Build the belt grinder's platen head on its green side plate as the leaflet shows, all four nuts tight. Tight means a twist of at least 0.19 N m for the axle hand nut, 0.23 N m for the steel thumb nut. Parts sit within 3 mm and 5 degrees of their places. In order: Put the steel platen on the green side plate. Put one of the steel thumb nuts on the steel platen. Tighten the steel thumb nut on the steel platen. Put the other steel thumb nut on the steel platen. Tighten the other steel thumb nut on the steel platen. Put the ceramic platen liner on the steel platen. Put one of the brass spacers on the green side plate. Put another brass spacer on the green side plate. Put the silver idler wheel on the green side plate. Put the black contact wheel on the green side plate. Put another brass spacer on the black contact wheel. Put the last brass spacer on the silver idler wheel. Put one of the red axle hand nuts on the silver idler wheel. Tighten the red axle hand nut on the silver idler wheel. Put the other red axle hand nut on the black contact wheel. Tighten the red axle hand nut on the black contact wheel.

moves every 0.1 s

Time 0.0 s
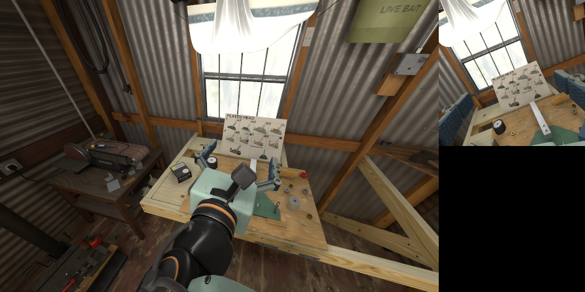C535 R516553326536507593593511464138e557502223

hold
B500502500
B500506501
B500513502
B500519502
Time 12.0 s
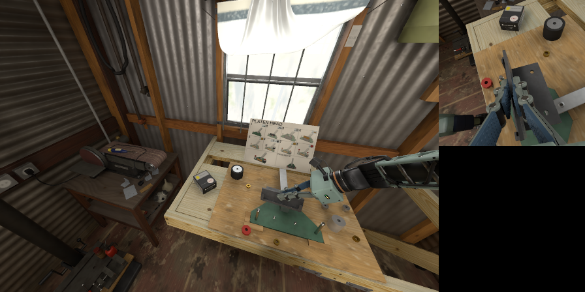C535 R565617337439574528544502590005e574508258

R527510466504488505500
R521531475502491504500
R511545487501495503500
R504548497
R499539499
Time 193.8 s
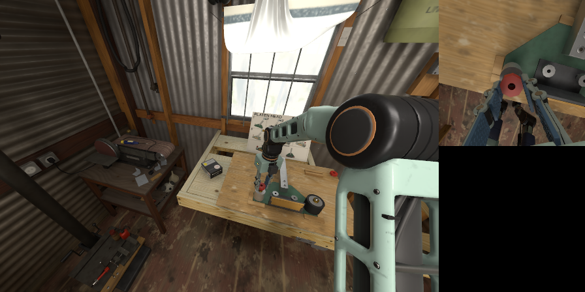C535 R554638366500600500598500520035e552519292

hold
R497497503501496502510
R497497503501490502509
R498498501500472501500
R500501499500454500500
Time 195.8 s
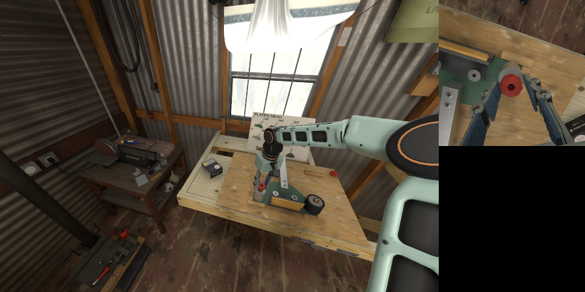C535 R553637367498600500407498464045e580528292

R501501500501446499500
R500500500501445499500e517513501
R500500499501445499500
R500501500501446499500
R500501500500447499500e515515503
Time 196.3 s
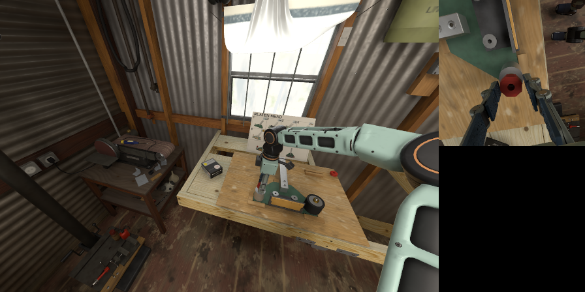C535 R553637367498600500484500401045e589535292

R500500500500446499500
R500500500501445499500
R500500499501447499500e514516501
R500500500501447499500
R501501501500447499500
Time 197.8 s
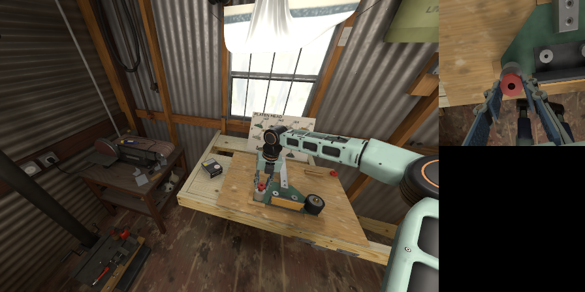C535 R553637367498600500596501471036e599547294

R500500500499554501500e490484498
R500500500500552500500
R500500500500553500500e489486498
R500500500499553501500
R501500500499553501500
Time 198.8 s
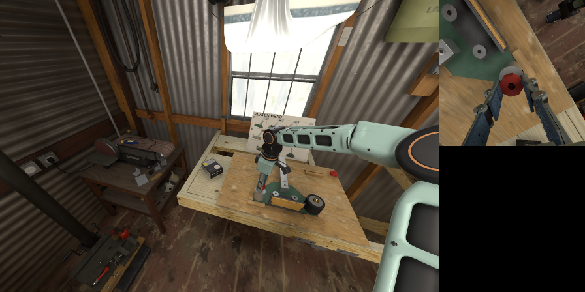C535 R553638367499600501432500427036e584531292

R500499499498554502500
R500499498498553503500e487492499
R499499498499553503500
R499498498499554503500
R498498498499554503500e488493499
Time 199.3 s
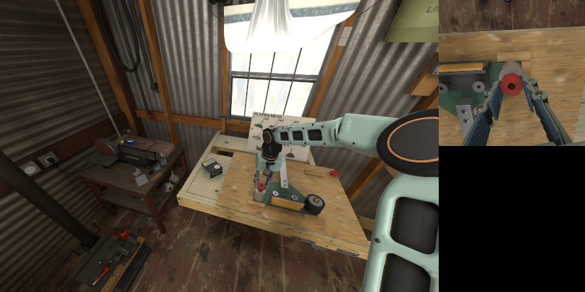C535 R553638367500600500402500520036e574525291

R498498498500554503500
R497498499500553503500
R497498499500553503500
R497498499500553502500
R496498499500552502500e488494498
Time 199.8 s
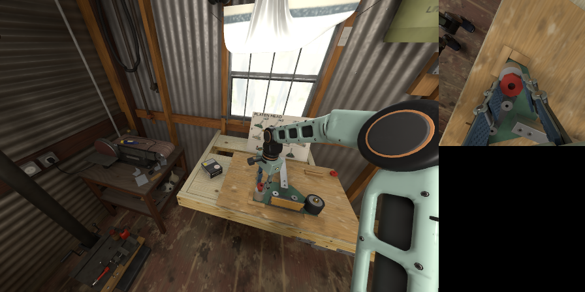C535 R554638367499600499467501594036e565522292

R496498500500552502500e489495498
R496498500500554502500e486495498
R496498501500554502500
R495498501500553503500
R495497502500553503500
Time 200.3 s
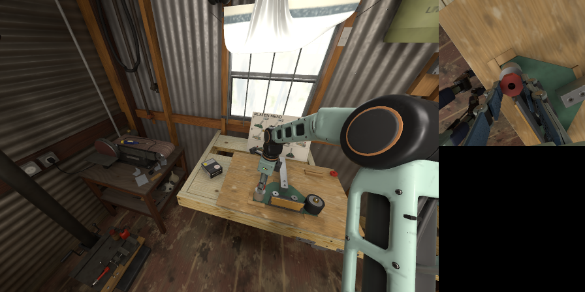C535 R554638366500600500563501578036e558520292

R496497502500553503500
R496497503500549503500
R496497503500530503500
R496497503500510502500
hold
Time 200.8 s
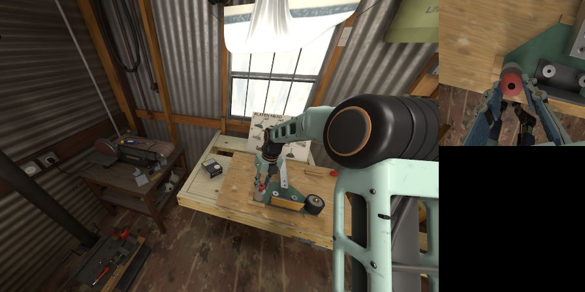C535 R554638366500600499598500521036e551519292

hold
R497497503501496502510
R497497503501490502509
R497497503501474501500
R499499500500458500500
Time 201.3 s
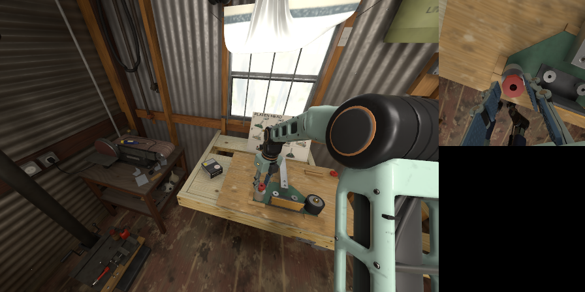C535 R553637367499600500592500539045e553519292

R500501500500451500500
R500501500501448499500
R500501499501449499500
R500500499501449499500e517503499
R501500500501449499500
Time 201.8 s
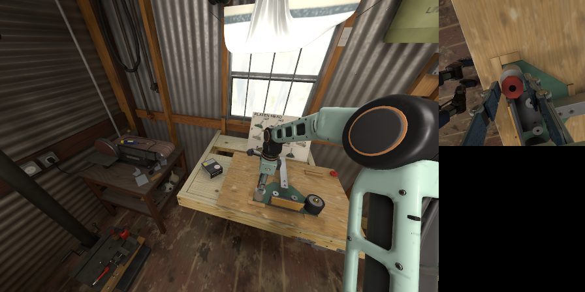C535 R553638367499600500520500598045e561520291

R501500500500450499500
R500500500500449499500
R500500500501450499500
R500500499501449499500e518506500
R500501500500450499500
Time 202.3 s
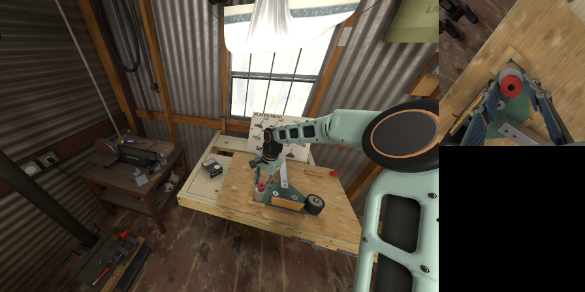C535 R553637367499600500432499573045e569522291

R501501501500449499500
R500500500501450499500
R500500499501449499500
R500500500500450499500
R500501500500450499500e518511502
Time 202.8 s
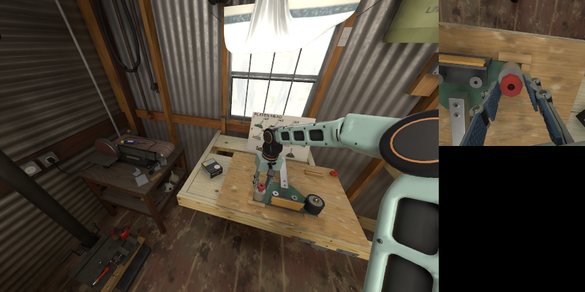C535 R553637367499600500401499484045e577526292

R500501500501449499500
R501500499501450499500
R500500499500450499500
R499501500500448499500e517514502
R500500500500448499500
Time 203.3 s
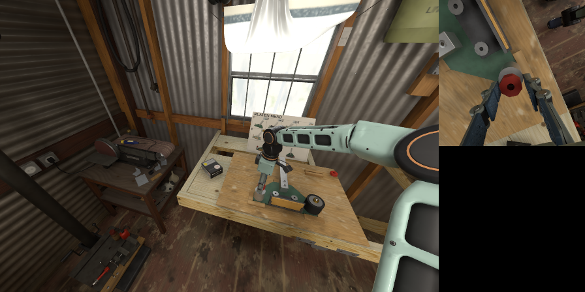C535 R553638367499600500458499409045e586532292

R501500500500450500500
R500500500501454500481
R500501500501470500500
R499500500500490500500
R500500499500508500500
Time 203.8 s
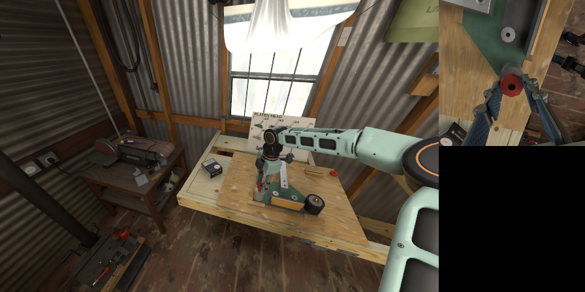C535 R553637367498600500521500402037e591537292

R500500499500521500500e496496500
R499500500499536500500
R499500500499548501500
R499500500499554501500
R499500499499553501500e486489499
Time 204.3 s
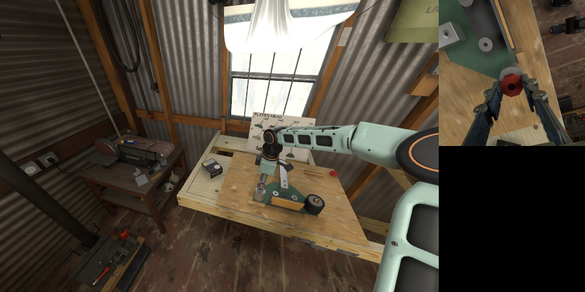C535 R553638367499600500451500413036e585532292

R499500499499554501500
R499500499499554502500
R499499499499553502500
R499499499499555503500
R499499499499554503500e488494500
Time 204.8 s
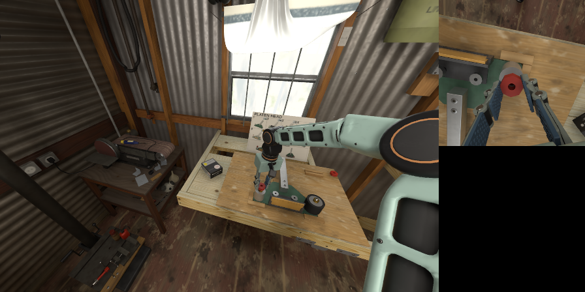C535 R553638367500600500400500497036e575526291

R498499499499554503500
R498499500500555503500
R498499500500555503500
R498499500500554503500
R497499500500555502500
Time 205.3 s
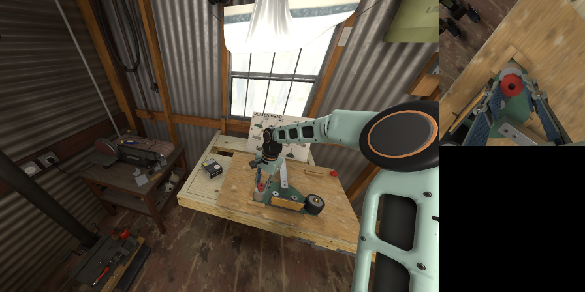C535 R553638367499600499446500584036e566522292

R497499500500553502500e488495498
R497498500500553502500
R497498501500555502500
R496498501500553502500
R496498501500554502500
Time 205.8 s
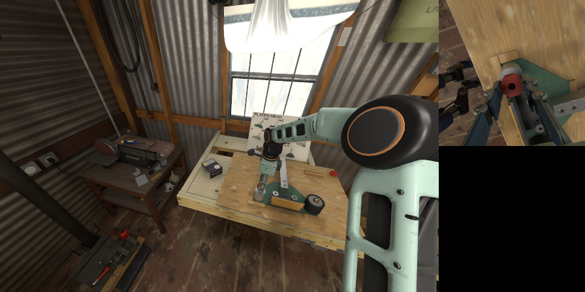C535 R554638366500600500544500590036e558520292

R496498501500554503500
R496498502499554503500e490499501
R496498502499550503500e492500502
R497498502500530503500
R497498502500511503500
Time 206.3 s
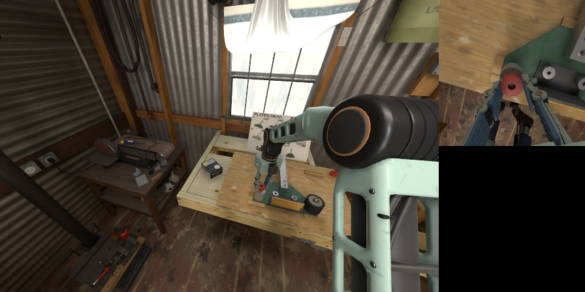C535 R554638366501600500597499522036e551519292

hold
hold
R497498502501496502510
R497498502501490502509
R497498502501474502500
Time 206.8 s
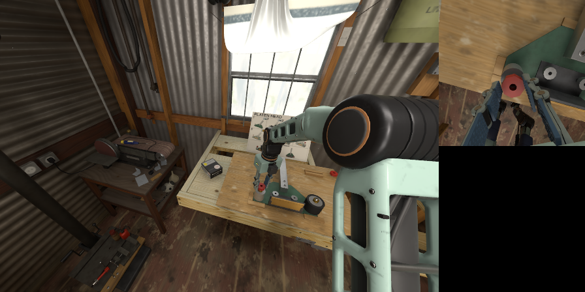C535 R553638367500600500596500527045e552519292

R501500500500458500500
R501501500500450499500
R500500500501449499500
R500500499501450499500e517502499
R500500499501449499500
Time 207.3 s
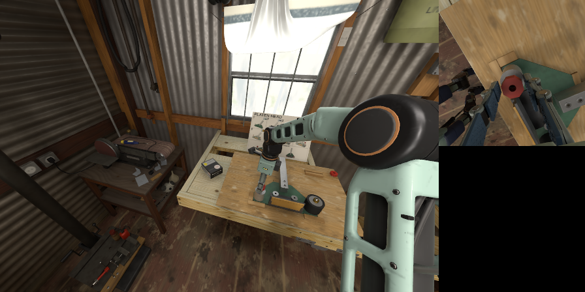C535 R553638367499600500540500592045e559520292

R501500500500450499500
R500500500500450499500
R500500500501451499500
R500501500501450499500
R500500500500449499500e518507500
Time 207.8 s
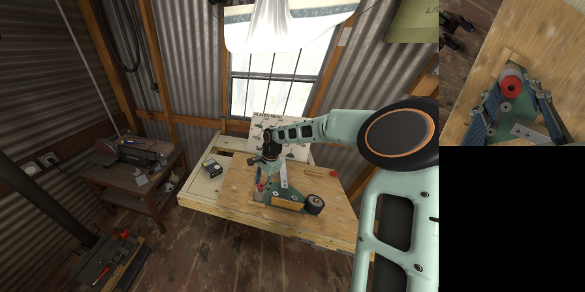C535 R553638367499600500447499585045e566522292

R500500500500450499500
R501500500501450500500
R500500500501450499500
R500501499500449499500
R500501500500454499480e517509502
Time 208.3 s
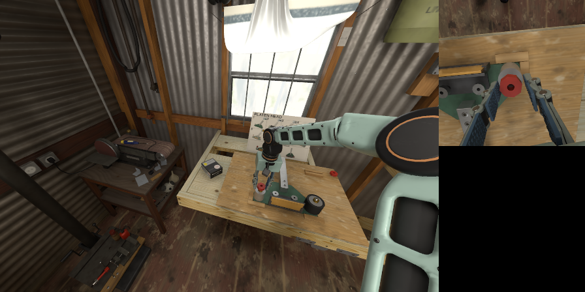C535 R553638367499600500400499505045e575525292

R501500501500471500500
R500500500500491500500
R498500500500508500500
R498500500500520500500
R498500500500534501500
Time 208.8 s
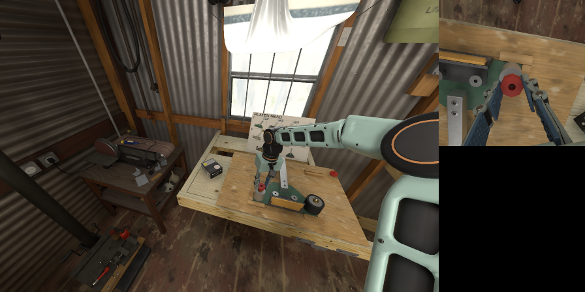C535 R553638367499600500400499494037e577527292

R498500500500545501500
R498500500499551501500
R498500501499551502500
R498500501500550502500e489496499
R498500501500551502500
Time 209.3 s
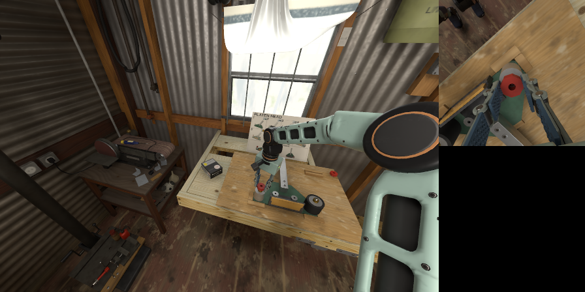C535 R553638367499600499433500574037e569523292

R498500501500550502500
R499500501500549501500
R498500501500543501500
R498499501500537501500
R498499501500533501500
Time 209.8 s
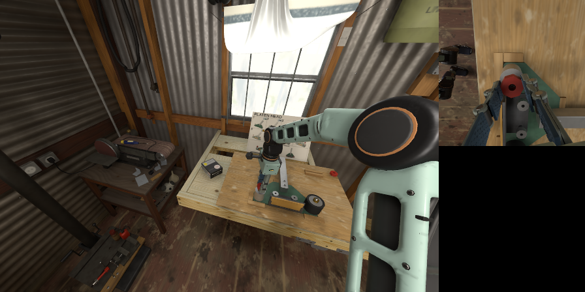C535 R553638367499600500510500600036e561521292

R498499501500531501500
R499499501500519501500
R499499501500508501500
hold
hold
R499499501500503501521
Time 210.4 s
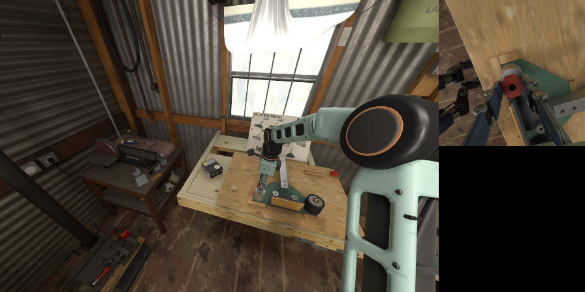C535 R553638367499600500536500593036e558520292

hold
R499499501500503501500
hold
hold
hold
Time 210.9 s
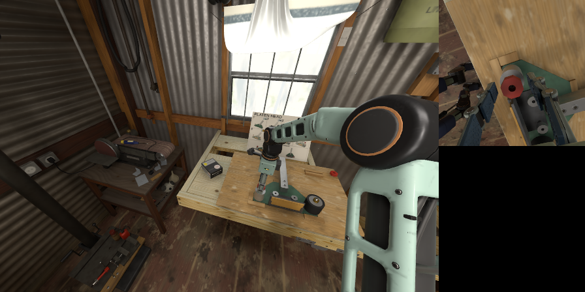C535 R553638367499600500538501592057e559520292

hold
hold
R500500499500478500500e510502500
R500500499501455499500
R501501500501447499500
R500501500501448499500
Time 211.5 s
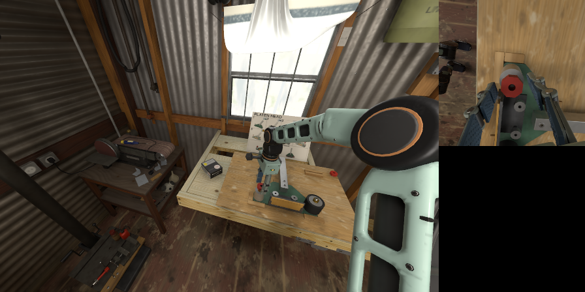C535 R553638367498600500485500599057e563521292

R500500501501448499500
R500500500501447499500e518507501
R500500500500448499500
R501501499500448499500
R500500500501447499500
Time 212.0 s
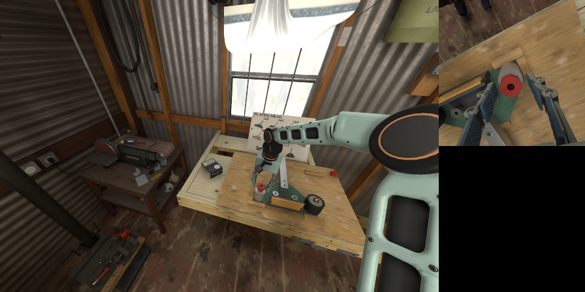C535 R553638367498600500408499540057e572524292

R500500499501447499500e518508500
R500500500501447499500
R500501500501447499500
R500501500500447499500
R500501500500447499500e518513502
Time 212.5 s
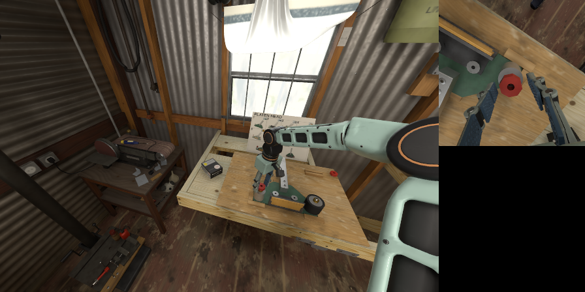C535 R553638367498600500418499443057e581529292

R500500500501447499500
R500500499501447499500
R500500499501447499500e516514501
R501501500500447499500
R501501500500448499500
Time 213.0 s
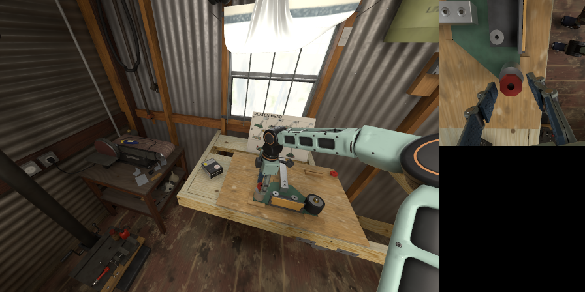C535 R553638367499600500504500400057e590536292

R499500500501447499500
R500500499501446499500e515516502
R500501500500452500500
R500501500500471500500
R500500500500490500500
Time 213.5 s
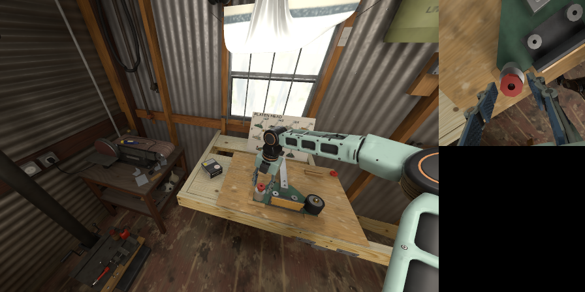C535 R553638367498600500579501439057e596544293

hold
hold
R501489500
R504477501501500499500
R519476505504500497500
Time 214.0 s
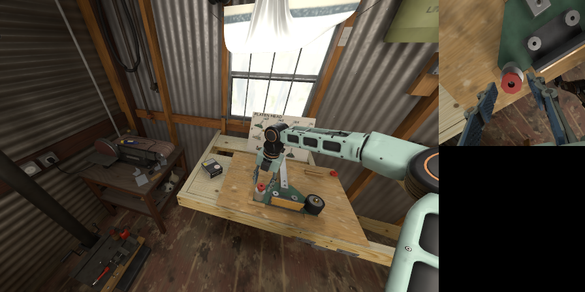C535 R554633367499600500580501440057e596541292

R536482511507500495513
R547494514508500494500e512496483
R551503515509500494500e515501485
R551507516510500494500e514501485
R552507516510500493500e512500486
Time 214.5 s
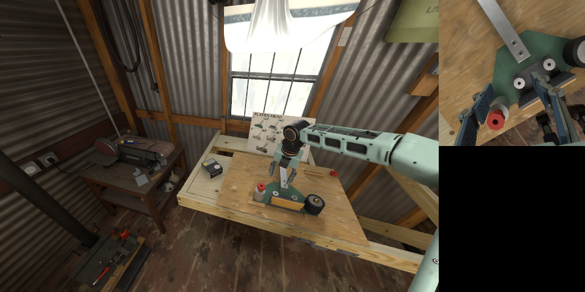C535 R578630374509598516580502440070e602539283

R551507515510499493500e512502487
R552507515510500493500e512503488
R553506515510500492500e511504489
R552506516510500493500
R552507516510500493500
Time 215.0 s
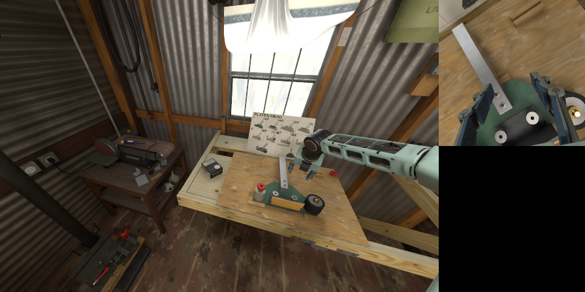C535 R606634382521592533581502441070e608541277

R552507516510500493500
R552506516511500493500e512511493
R551506515511500493500e512513494
R552506515510500493500e511514496
R552506515510500492500e511516498
